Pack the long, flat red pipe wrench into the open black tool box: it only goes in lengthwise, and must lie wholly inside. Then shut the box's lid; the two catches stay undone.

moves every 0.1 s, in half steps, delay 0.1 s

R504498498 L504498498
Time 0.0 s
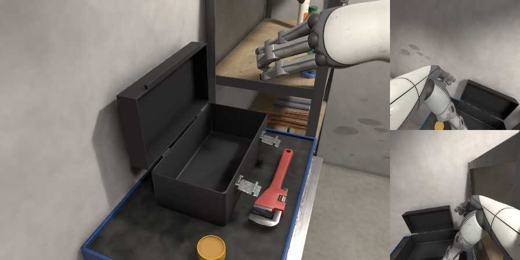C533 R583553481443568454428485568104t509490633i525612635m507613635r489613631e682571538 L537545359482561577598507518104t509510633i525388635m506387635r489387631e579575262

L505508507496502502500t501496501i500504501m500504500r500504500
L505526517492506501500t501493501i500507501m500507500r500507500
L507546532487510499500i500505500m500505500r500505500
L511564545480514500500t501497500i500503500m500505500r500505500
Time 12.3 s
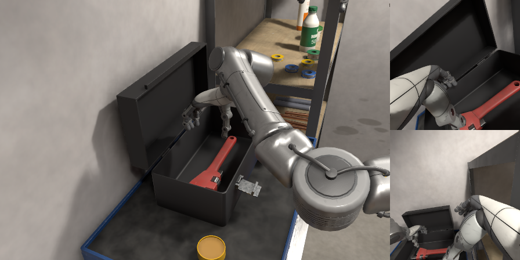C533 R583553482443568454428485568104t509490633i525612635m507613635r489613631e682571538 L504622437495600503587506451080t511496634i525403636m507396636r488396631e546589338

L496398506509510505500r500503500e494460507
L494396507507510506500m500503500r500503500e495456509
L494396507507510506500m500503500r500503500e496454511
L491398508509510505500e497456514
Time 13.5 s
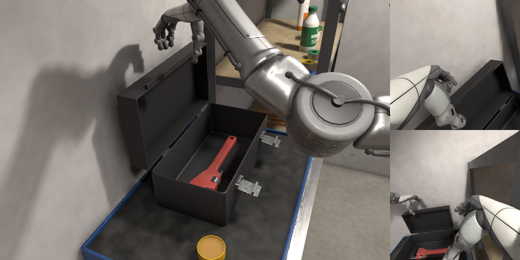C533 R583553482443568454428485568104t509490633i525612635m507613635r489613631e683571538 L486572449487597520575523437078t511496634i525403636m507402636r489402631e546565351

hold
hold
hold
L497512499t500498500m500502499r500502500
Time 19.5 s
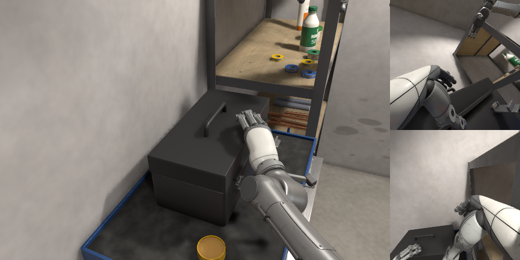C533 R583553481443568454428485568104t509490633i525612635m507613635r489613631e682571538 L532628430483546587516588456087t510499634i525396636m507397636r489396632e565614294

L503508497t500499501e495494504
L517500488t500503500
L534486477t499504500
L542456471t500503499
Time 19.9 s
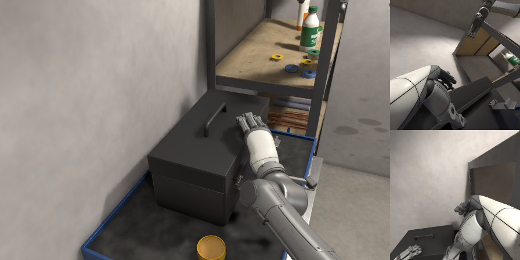C533 R583553482443568454428485568104t509490633i525612635m507613635r489613631e682571538 L534629429483547587516588456086t510499635i525396636m507397636r489396632e567614291

L542430471
L534412479
L526408484
L519418489
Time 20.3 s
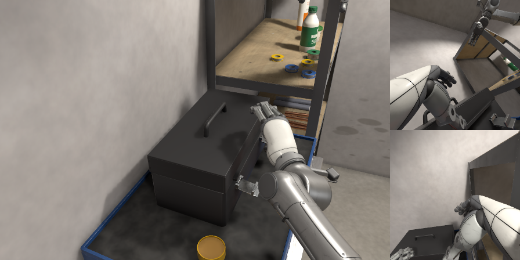C533 R583553481443568454428485568104t509490633i525612635m507613635r489613631e682571538 L542614423483547587516588456089t510501634i525396636m507397636r489396632e568608284

L516434491
L511452491
L508468494
L506482498
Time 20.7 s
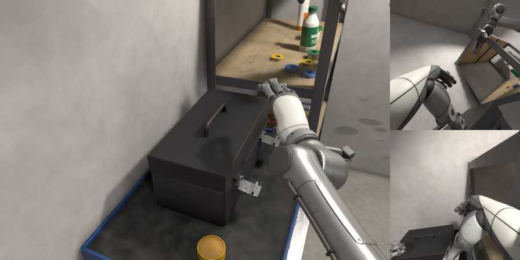C533 R583553481443568454428485568104t509490633i525612635m507613635r489613631e682571538 L544602422483547587516588455089t510501634i525396636m507397636r489396632e568604282

hold
hold
hold
hold
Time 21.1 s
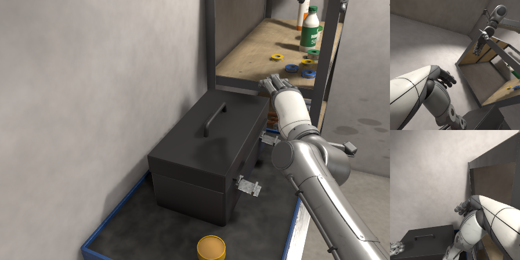C533 R583553481443568454428485568104t509490633i525612635m507613635r489613631e682571538 L544600422483547587516588456089t510501634i525396636m507397636r489396632e567603282

hold
hold
hold
hold
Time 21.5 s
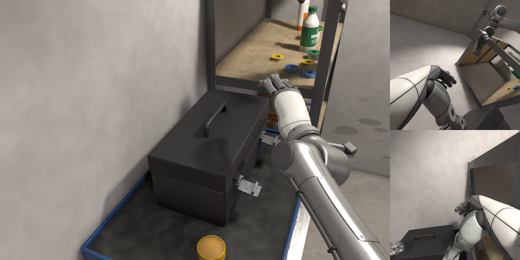C533 R583553481443568454428485568104t509490633i525612635m507613635r489613631e682571538 L544600422483547587516588456089t510501634i525396636m507397636r489396632e567603282

hold
hold
hold
hold
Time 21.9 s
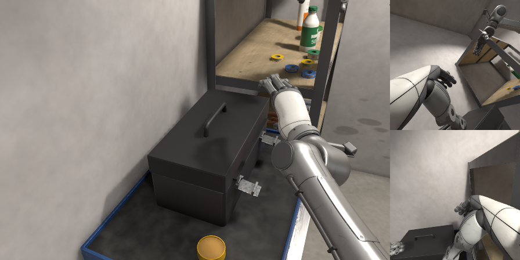C533 R583553481443568454428485568104t509490633i525612635m507613635r489613631e682571538 L544600422483547587516588456089t510501634i525396636m507397636r489396632e567603282

done
